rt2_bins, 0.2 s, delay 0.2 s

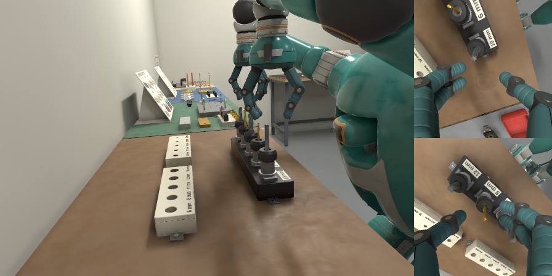R 355 -218 1056, 0 0 -100, -71 71 0, 46, tips 0 -32 145, 12 31 146, -12 31 146. L 367 59 1057, 1 1 -100, -88 48 -1, 46, tips 0 32 145, 12 -31 147, -12 -31 147. Base. Camera 541 636 1175, -6 -96 -27, -99 8 -7

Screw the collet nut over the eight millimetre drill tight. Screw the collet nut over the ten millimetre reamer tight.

0 124 123 134 128 128 128 161 128 128 128 128 128 128 128 128 128 121 164 134 129 129 137 160 128 128 128 128 128 128 128 128 128 128 128 128
